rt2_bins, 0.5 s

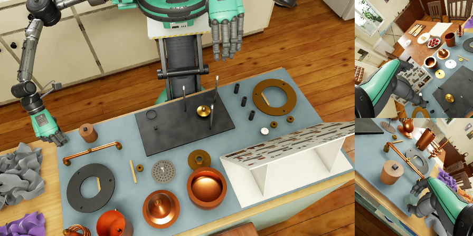R 490 -506 48, 0 0 -100, 92 40 0, 29, tips 15 25 124, 23 70 125, 6 69 125, -10 40 61, -21 39 55. L 494 69 460, 0 0 -100, -100 0 0, 96, tips 15 12 123, 21 -106 124, 4 -106 125, -13 -107 122, -28 -104 102. Base. Camera 997 -41 929, -52 -1 -85, 9 99 -7

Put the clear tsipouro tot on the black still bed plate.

0 127 131 145 128 128 128 217 128 130 128 128 127 128 128 127 128 128 128 126 127 129 125 128 128 128 128 128 128 0 128 128 128 128 128 128 128 128 128 128 128 128 128 128 128 128 128 128
